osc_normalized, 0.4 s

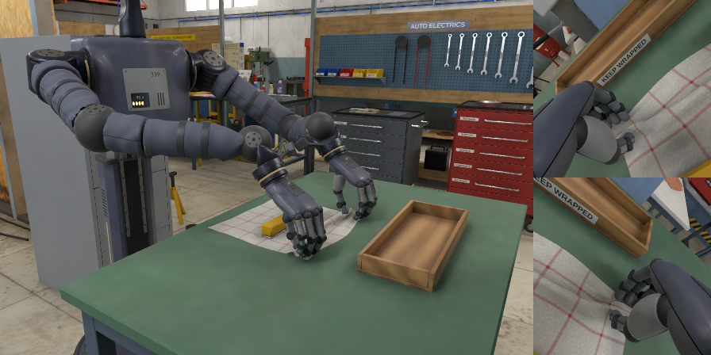R 698 45 874, 2 1 -100, 97 24 2, 17, tips 16 34 122, 21 64 125, 4 67 124, -13 65 122, -28 67 109. L 641 259 874, 2 0 -100, -99 -16 -2, 19, tips 16 -34 122, 21 -66 124, 4 -70 124, -12 -67 122, -28 -69 110. Base. Camera 1229 -480 1227, -74 61 -28, 63 77 0

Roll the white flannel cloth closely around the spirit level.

[-0.026, -0.010, -0.007, 0.004, -0.012, 0.002, 0.84, 0.001, 0.024, -0.007, 0.000, -0.031, -0.007, 0.000, -0.029, -0.001, 0.000, -0.029, 0.000, 0.000, -0.026, 0.000, -0.024, -0.007, -0.001, -0.001, -0.014, 0.000, 0.78, 0.000, -0.024, -0.007, 0.000, 0.024, 0.000, 0.000, 0.018, -0.004, 0.000, 0.016, 0.000, -0.001, 0.027, 0.000, 0.000, 0.000, 0.000]
